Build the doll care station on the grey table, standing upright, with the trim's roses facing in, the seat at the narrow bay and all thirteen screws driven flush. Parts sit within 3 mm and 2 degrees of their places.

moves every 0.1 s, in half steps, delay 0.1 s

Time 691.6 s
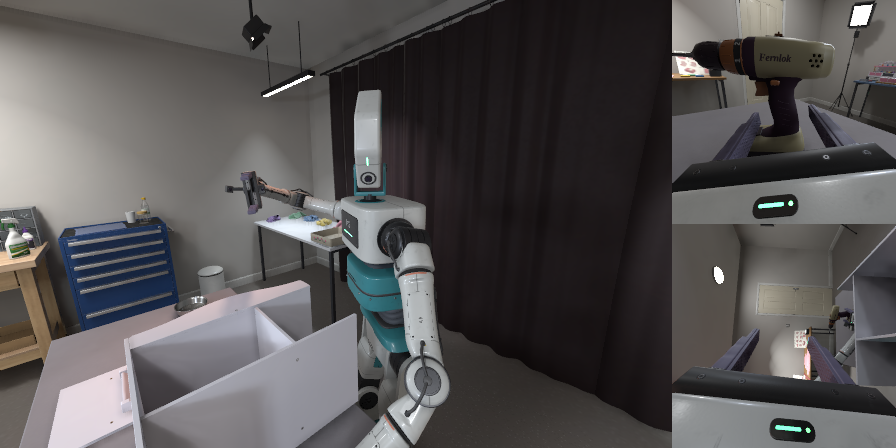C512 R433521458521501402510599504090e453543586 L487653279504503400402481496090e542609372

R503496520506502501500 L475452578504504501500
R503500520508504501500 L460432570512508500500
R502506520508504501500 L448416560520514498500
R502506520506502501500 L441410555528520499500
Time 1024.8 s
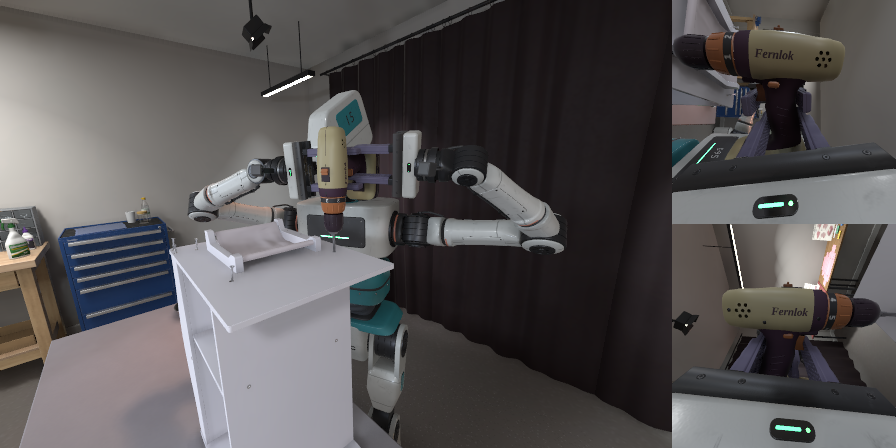C512 R511503399587500451505600508061e393530469 L500500415409495542496402480047e619544410

hold
hold
R497524490509500495530
hold
hold
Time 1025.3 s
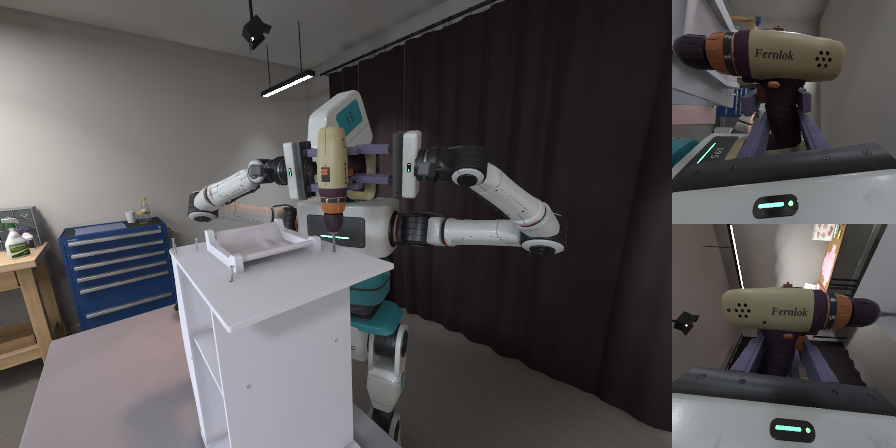C512 R511503399587500451505600508061e393530469 L500500415410495542496402480047e619544410

hold
L506508492505504493500
hold
hold
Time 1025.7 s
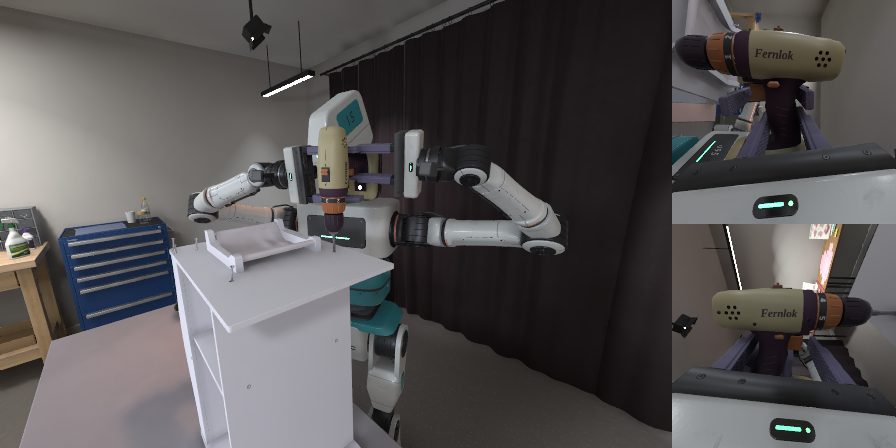C512 R511506399587500451506599511091e392531469 L501500414410496544495402480047e618544410

hold
hold
hold
hold
hold
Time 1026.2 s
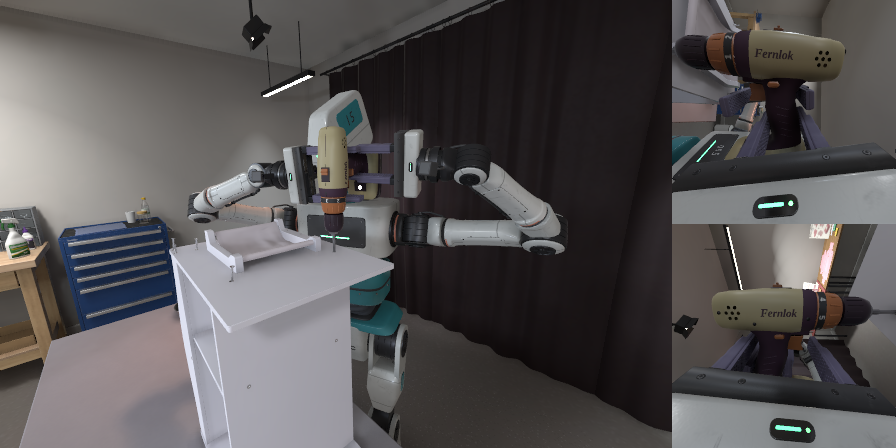C512 R511506399587500451506599511091e392531470 L501500414410496544495402480047e618544410

hold
hold
hold
hold
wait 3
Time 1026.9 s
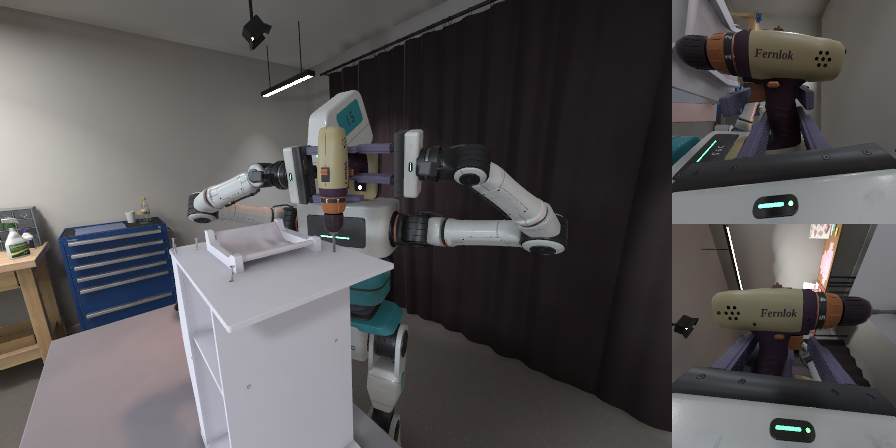C512 R511506399587500451506599511091e392531470 L501500414410496544495402480047e618544410

hold
hold
hold
hold
hold
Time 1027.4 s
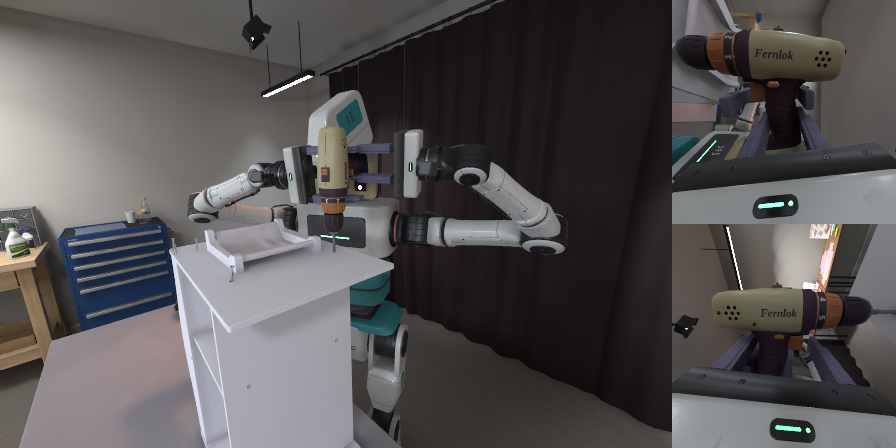C512 R511506399587500451506599511091e392531470 L501500414410496544495402480047e618544410

hold
hold
hold
hold
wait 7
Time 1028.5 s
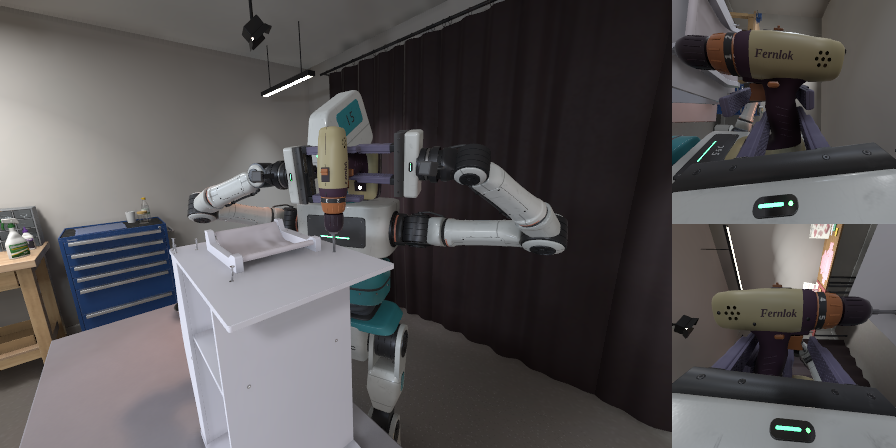C512 R511506399587500451506599511091e392531470 L501500414410496544495402480047e618544410

hold
hold
hold
hold
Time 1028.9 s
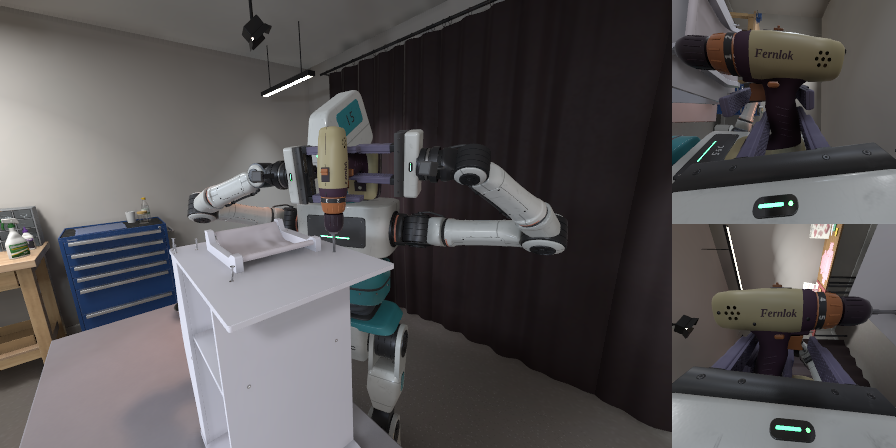C512 R511506399587500451506599511091e392531470 L501500414410496544495402480047e618544410

hold
hold
hold
hold
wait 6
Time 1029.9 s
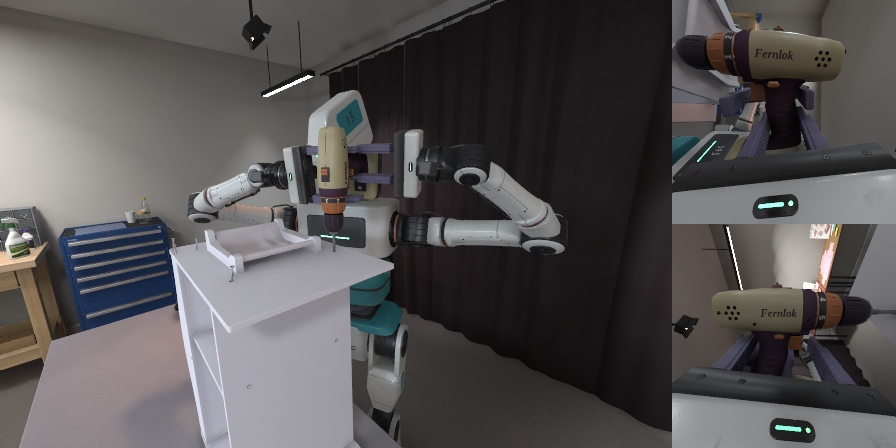C512 R511506399587500451506599511091e392531470 L501500414410496544495402480047e618544410

hold
hold
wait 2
R496474495500500500500 L499480496
R494446492498498501500 L498452494502500496500e484474487
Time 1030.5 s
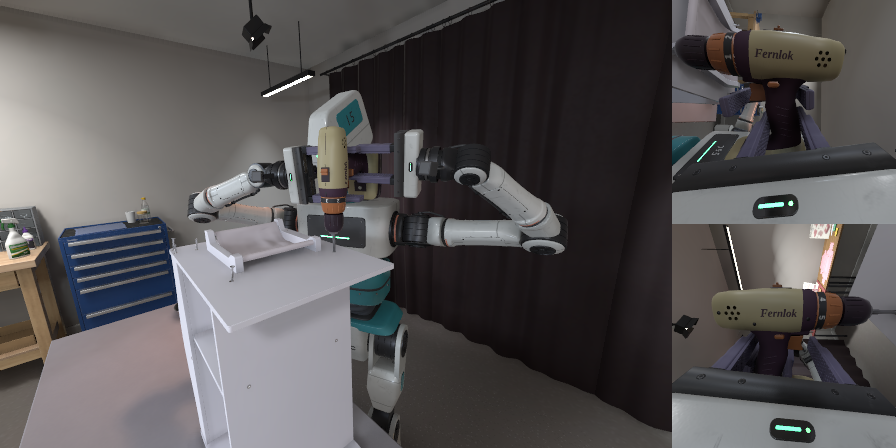C512 R511506399587500451506599511091e392531470 L501500414410496544495402480047e618544410

R484438487497496503500 L487432487
R471450480497496503500 L469438481495498504500
R447472463496496501500 L444462463
R430494446497496500500 L427486446
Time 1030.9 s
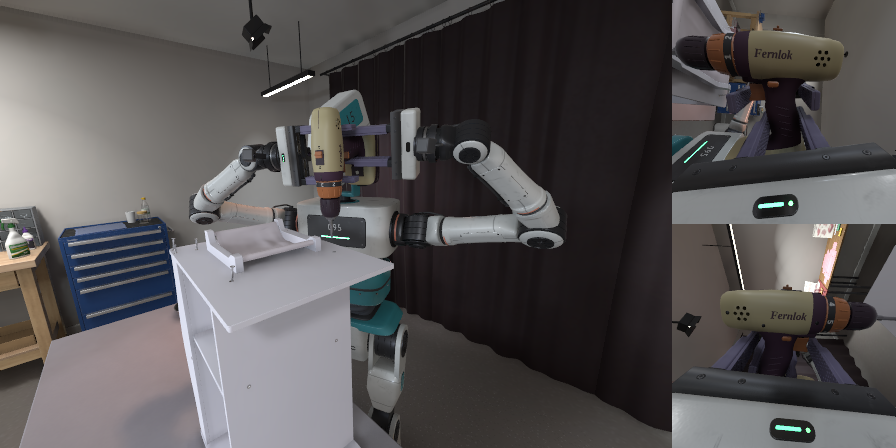C512 R508494395588501453504599510091e395532465 L498490411410498544492402480047e612538405

R424504441 L421498438498500501500
R425502443 L424498441
R425500445 L426494447
R425502445 L426496447e429480473
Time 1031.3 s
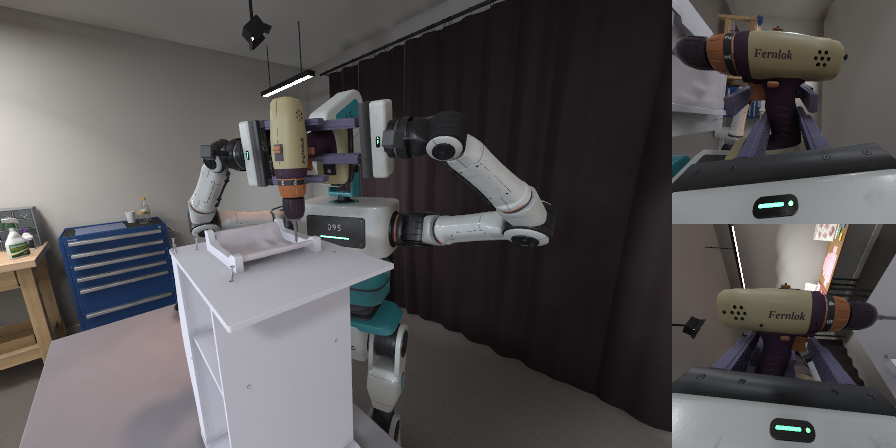C512 R489494381589500455504600509091e397541460 L479489397410498545492402480047e593532393

R425504443 L426496444
R429502444 L427494446
R439500454 L441492456
R455500467 L456492469500498500500
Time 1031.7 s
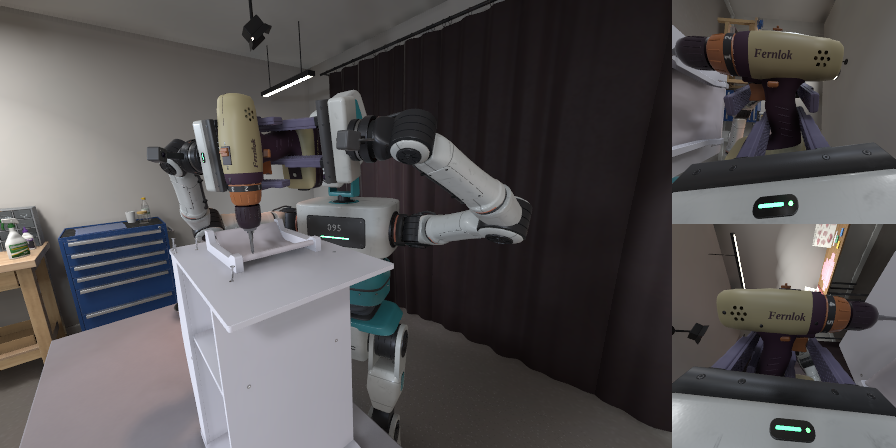C512 R475494370589500455504600509091e400542457 L464490385410498544492402480047e580530389

R476498483 L479490486
L497490500
hold
hold
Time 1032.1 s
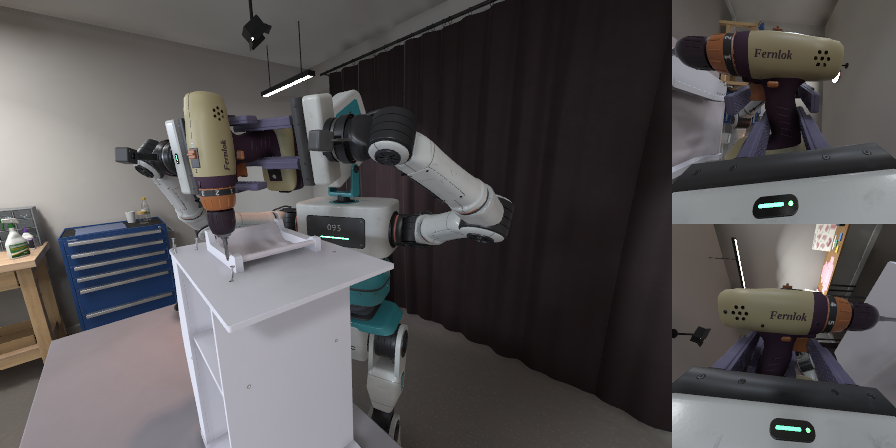C512 R468495365589500455504600509091e403540455 L457490381410499544492402480047e572529388

R500500503500500497500
hold
R501500502500500500500
hold
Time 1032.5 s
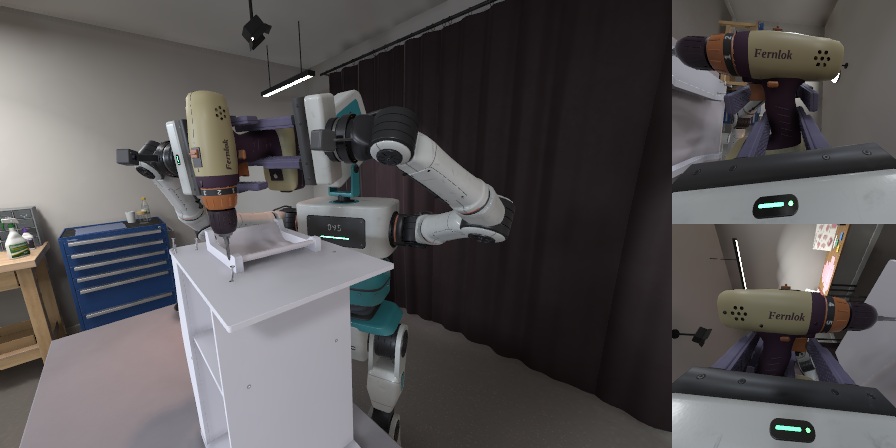C512 R468495365589499455505599509091e403541455 L458490381410499544492402480047e573529388

R503498503
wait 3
L503492503
hold
R501498504
hold
